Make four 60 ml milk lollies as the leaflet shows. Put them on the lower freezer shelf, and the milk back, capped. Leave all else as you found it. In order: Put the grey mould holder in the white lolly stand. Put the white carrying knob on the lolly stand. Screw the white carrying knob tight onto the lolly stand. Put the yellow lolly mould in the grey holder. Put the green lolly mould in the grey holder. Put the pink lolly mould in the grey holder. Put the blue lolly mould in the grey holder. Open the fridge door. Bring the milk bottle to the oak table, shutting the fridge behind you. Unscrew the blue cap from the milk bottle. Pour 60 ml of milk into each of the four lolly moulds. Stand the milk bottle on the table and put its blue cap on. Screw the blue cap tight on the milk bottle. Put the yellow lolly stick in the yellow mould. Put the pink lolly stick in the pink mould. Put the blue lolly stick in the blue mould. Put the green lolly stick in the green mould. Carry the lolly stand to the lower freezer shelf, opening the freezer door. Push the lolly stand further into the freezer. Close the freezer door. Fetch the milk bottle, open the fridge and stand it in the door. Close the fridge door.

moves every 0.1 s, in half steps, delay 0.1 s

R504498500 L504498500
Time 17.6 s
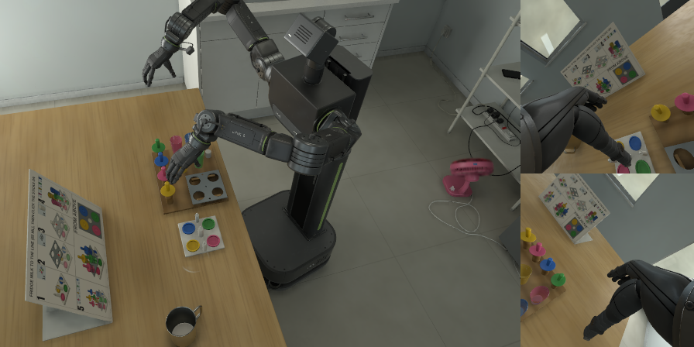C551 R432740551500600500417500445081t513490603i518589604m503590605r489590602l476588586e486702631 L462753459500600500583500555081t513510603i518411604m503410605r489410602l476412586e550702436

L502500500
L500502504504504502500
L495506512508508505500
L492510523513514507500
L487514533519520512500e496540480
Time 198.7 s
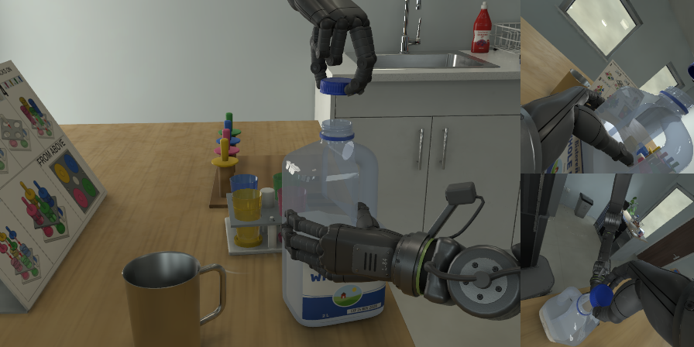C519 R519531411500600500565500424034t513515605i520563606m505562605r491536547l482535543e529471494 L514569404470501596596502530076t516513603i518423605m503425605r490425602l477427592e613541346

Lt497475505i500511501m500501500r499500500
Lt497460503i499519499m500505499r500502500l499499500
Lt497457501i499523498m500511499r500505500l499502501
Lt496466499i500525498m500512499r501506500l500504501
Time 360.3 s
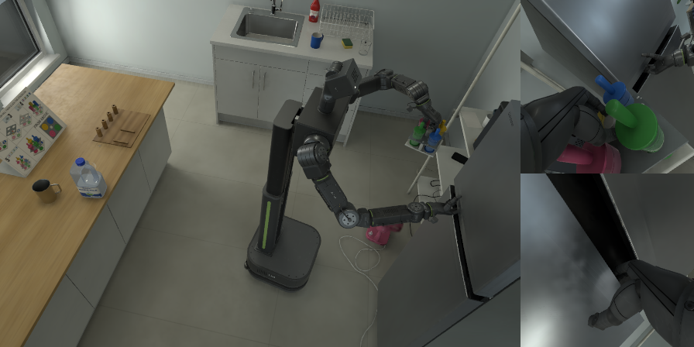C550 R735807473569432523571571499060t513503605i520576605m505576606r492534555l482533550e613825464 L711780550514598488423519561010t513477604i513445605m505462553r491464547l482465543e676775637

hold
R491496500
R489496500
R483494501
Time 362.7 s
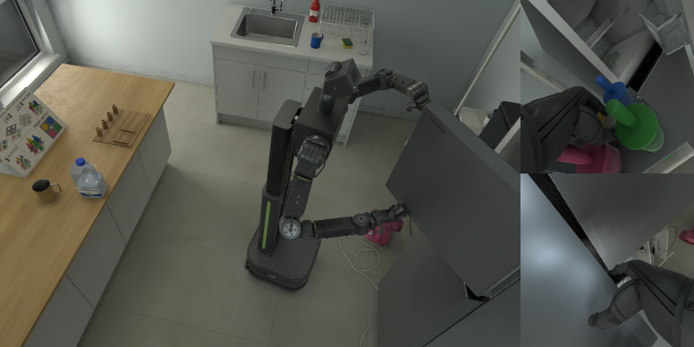C550 R669809465564433537568572513061t513503605i520578605m505575605r492534555l482533550e550829452 L711780550514598488423519561010t513477604i513445605m505462553r491464547l482465543e676775636

R396500433500490496500i500497500
R403500429500490496500
R410500431501490497500
R422500434501492497500 L491494495500498500500e504492494
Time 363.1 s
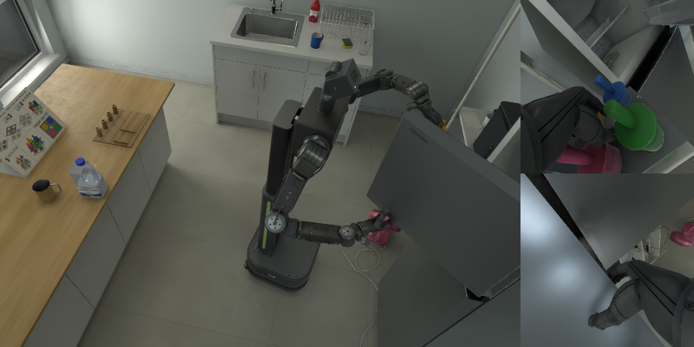C550 R652809454561432541568572517060t513503605i520577605m505575605r492534555l482533550e537827457 L711780550514598488423519561010t513477604i513445605m505462553r491464547l482465543e676775636

R436498439499494498500i500498500e485494507 L487494486500496500500e506482493
R450498452499496498500e489494500 L481494473500494500500e511466484
R465500465e494496496 L476492460500492500500e515452476
R478500481501498497500 L470492452500488500500e518438466
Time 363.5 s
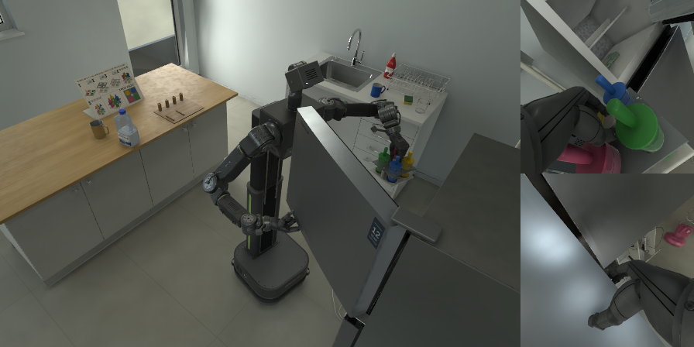C542 R547768480573432512569571487060t513503605i520575605m505575605r492534555l482533550e458784543 L656739541508598483457518588010t513477604i513445605m505462553r491464547l482465543e666731635

Ri500501500 L445492469500488500500e497430456
L444492470500486500500e494428454
L444492470500488500500e489426453
L447492470500488500500e483426448
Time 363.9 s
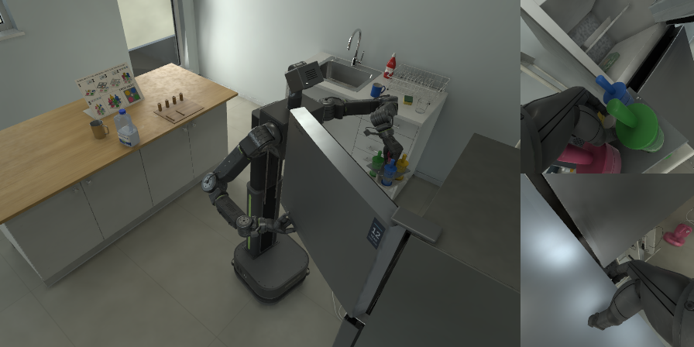C542 R543768479572431512570571488060t513503605i520575605m505575605r492534555l482533550e457783543 L647739535509598484451518585010t513477604i513445605m505462553r491464547l482465543e666720628

L449492471500488500500e480432448
L459492477500490500500e481446456
L470492486500492500500e487462472
Le491478482
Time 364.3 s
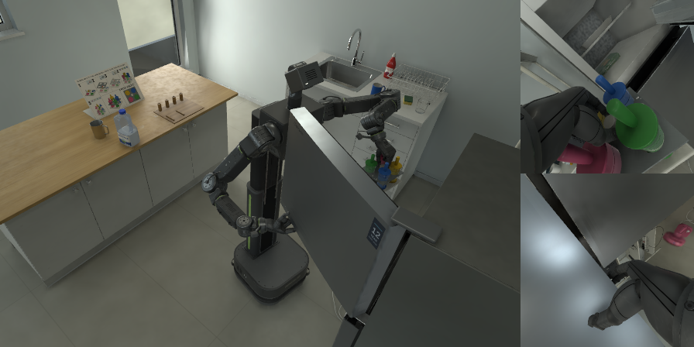C542 R543768479572431512570571488060t513503605i520575605m505575605r492534555l482533550e457784543 L639739530510598485445518581010t513477604i513445605m505462553r491464547l482465543e663708619

hold
hold
hold
hold
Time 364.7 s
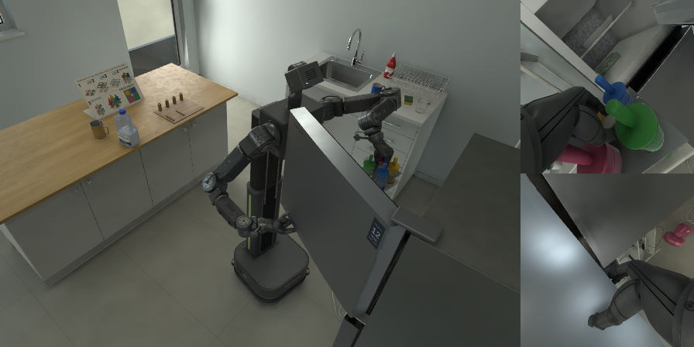C542 R543768479572431512570571488060t513503605i520575605m505575605r492534555l482533550e457783543 L637738529510598486443518580010t513477604i513445605m505462553r491464547l482465543e662705617

hold
hold
R500500503
R500502503
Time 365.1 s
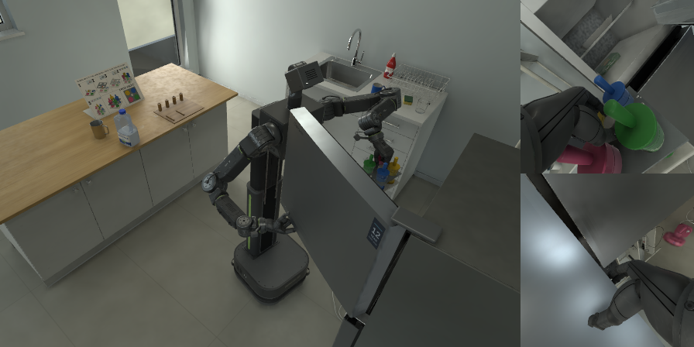C542 R543768479572431512570571488060t513503605i520575605m505575605r492534555l482533550e457783543 L637738529510598486443518580010t513477604i513445605m505462553r491464547l482465543e662705617

hold
hold
hold
R499498504
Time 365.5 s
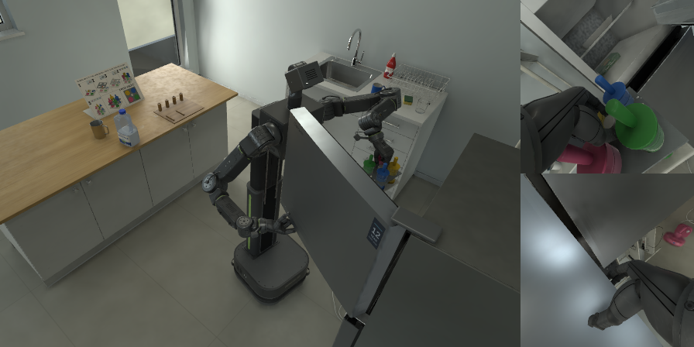C542 R544768479572431512570571488060t513503605i520575605m505575605r492534555l482533550e457784543 L637738529510598486443518580010t513477604i513445605m505462553r491464547l482465543e662706617

hold
hold
R501498506 B502500498
R504498508500498500500 B503500496
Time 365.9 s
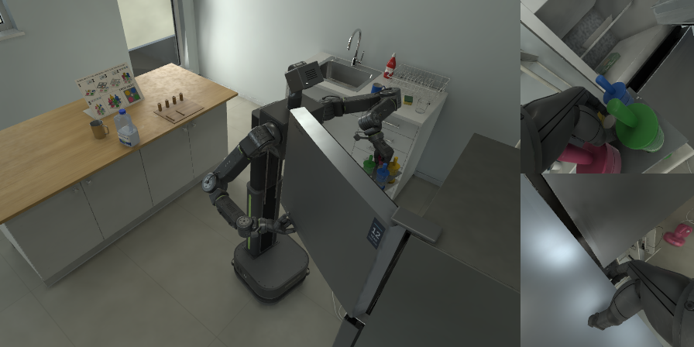C542 R544768479572431512570571488060t513503605i520575605m505575605r492534555l482533550e457784543 L637738529510598486443518580010t513477604i513445605m505462553r491464547l482465543e662706617

R505500509500496500500 B505500494
R506498512 B506501492
R507498516500496500500 B507501490
R509498520499494502500 B508500489
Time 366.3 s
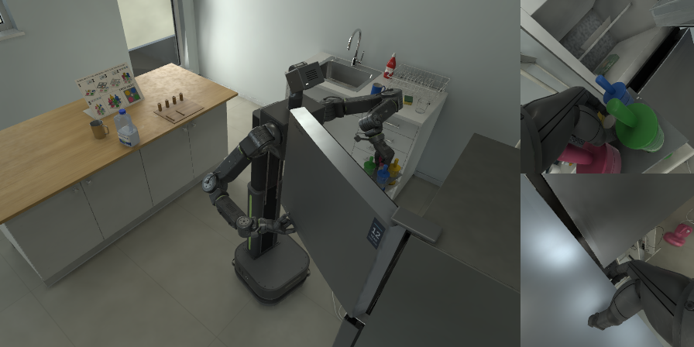C542 R543768478572431512570571488060t513503605i520575605m505575605r492534555l482533550e458784543 L637738525510598485445518582010t513477604i513445605m505462553r491464547l482465543e664706612

R509498520499494502500 B509500488
R509498520500494500500 B510501487
R509500520500494500500 B510501487
R511500522500492500500 B510501487
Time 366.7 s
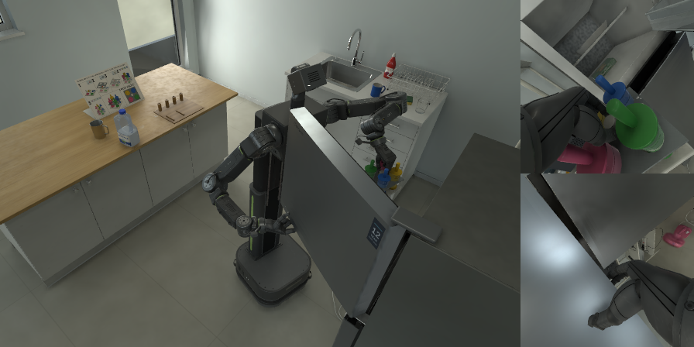C542 R543768478572432512569571487060t513503605i520575605m505575605r492534555l482533550e458784543 L636738519509598485448518583010t513477604i513445605m505462553r491464547l482465543e667706606

R511498522500492500500 B510501487
R511498522 B510500487
R509498520498494499500 L499494504 B509500488
R508498519498494499500 B508500490
